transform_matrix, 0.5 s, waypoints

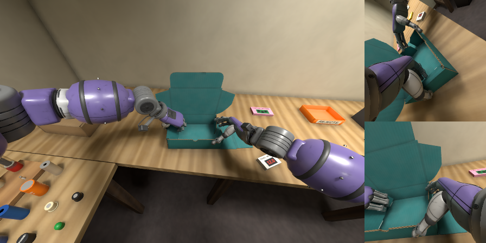R 499 -145 65, 21 67 -71, 95 -31 0, 96, tips 15 -16 121, 25 110 122, 3 111 123, -12 104 121. L 530 44 44, 33 15 -93, -4 99 14, 38, tips 15 -21 124, 21 -74 125, 4 -75 125, -13 -71 122. Base. Head 0 46. Camera 163 0 474, 69 0 -72, 0 -100 0
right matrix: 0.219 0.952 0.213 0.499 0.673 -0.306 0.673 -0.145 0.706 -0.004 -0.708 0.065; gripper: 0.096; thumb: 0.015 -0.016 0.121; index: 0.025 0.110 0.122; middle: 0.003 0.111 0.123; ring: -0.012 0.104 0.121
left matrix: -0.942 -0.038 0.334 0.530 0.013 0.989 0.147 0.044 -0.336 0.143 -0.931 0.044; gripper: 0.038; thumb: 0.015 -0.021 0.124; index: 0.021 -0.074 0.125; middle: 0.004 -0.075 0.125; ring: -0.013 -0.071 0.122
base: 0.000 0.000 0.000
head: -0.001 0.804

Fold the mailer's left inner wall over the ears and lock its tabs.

right matrix: 0.231 0.952 0.202 0.499 0.671 -0.306 0.675 -0.145 0.705 -0.021 -0.709 0.061; thumb: 0.015 -0.015 0.121; index: 0.022 0.108 0.123; middle: 0.004 0.110 0.123
left matrix: -0.831 0.002 0.556 0.528 -0.003 1.000 -0.007 0.052 -0.556 -0.007 -0.831 0.038; gripper: 0.018; thumb: 0.016 -0.034 0.122; index: 0.021 -0.063 0.124; middle: 0.004 -0.069 0.125; ring: -0.013 -0.067 0.122
head: 0.000 0.804
